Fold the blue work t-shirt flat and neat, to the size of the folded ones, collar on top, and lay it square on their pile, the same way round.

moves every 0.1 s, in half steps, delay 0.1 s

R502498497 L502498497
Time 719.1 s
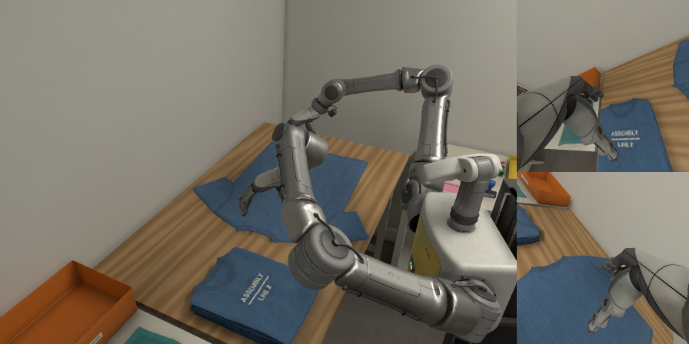C532 R538695607500600500400500509104t509490633i525612635m507613635r489613631e647632592 L505687498500600500600500491104t509510633i525388635m506387635r489387631e530650409

B498496496
B493487486
R505498503 B487476474
B481465462
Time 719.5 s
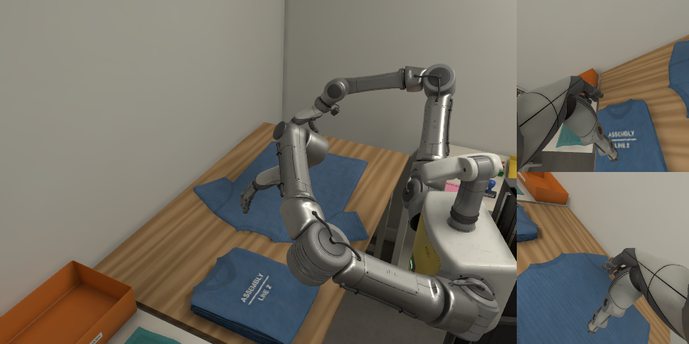C532 R543694611501600500401501512104t509490633i525612635m507613635r489613631e651632594 L507687504501600500599499489104t509510633i525388635m506387635r489387631e530650414

B475456452
L506498506 B471450445
B470448443
B470448443
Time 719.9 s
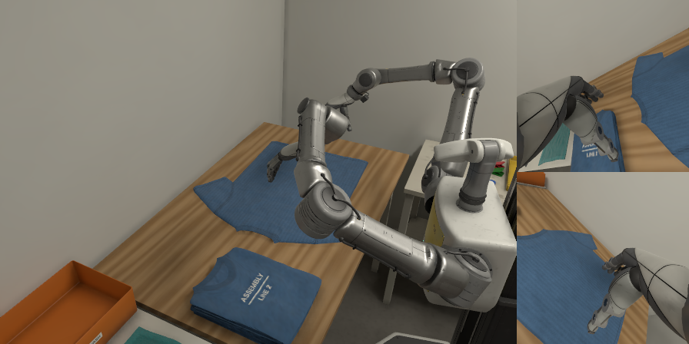C532 R580695645500600500403500526104t509490633i525612635m507613635r489613631e681632608 L529687543500600500597500474104t509510633i525388635m506387635r489387631e536650446

B472452447
B477459454
B482468464
B488479476
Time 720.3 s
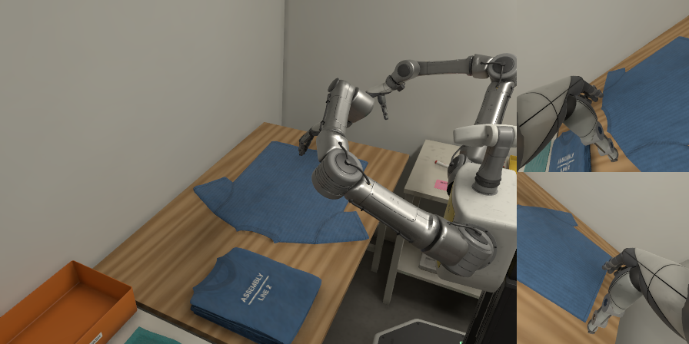C532 R621695670500600499409500541104t509490633i525612635m507613635r489613631e717632620 L556686578500600499591500460104t509510633i525388635m506387635r489387631e548650483

B495490489
hold
hold
hold
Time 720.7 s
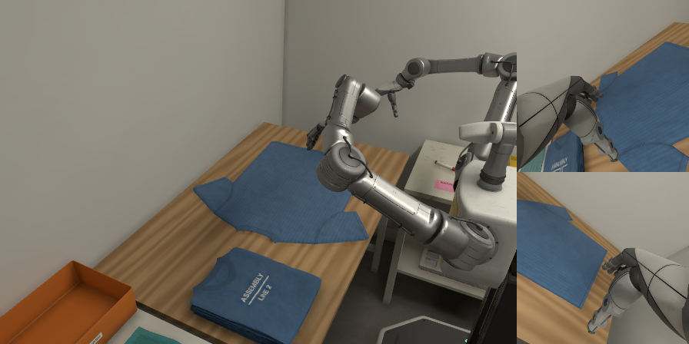C532 R629695674500600500410500543104t509490633i525612635m507613635r489613631e726631622 L560687584500600500590500457104t509510633i525388635m506387635r489387631e553650492

hold
hold
hold
hold
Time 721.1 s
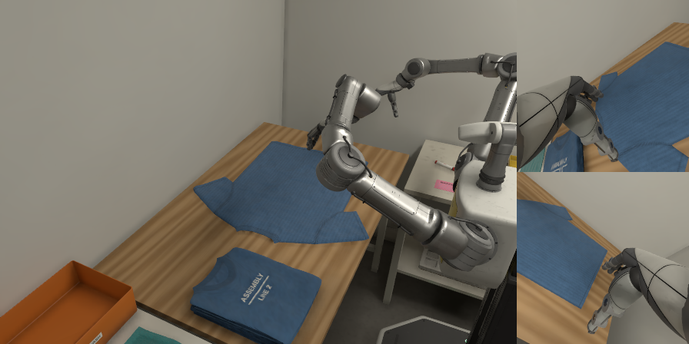C532 R630695674500600500410500543104t509490633i525612635m507613635r489613631e727632622 L561686584500600500590500457104t509510633i525388635m506387635r489387631e553650492

hold
R499496497501500503500 L502498497
R493492496501496507500e502506508
R483484493498494515500e504510509
